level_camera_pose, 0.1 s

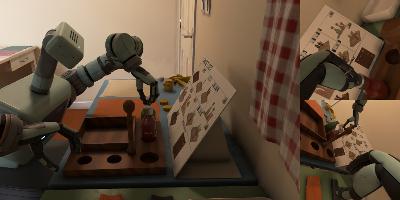R -187 311 461, 40 91 8, 63 -34 70, 40, tips 13 13 104, 18 66 105, 4 65 105. L -17 316 782, 0 100 0, -92 0 40, 2, tips 13 -32 105, 17 -47 105, 4 -47 105. Base. Camera 482, -1 37 93, 100 2 0
R453578365540591508563466570040t500500500i500500500m500500500 L496579445500600500408500540002t500500500i500500500m500500500 B500500500

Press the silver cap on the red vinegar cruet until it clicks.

L496580445500600500408500540002
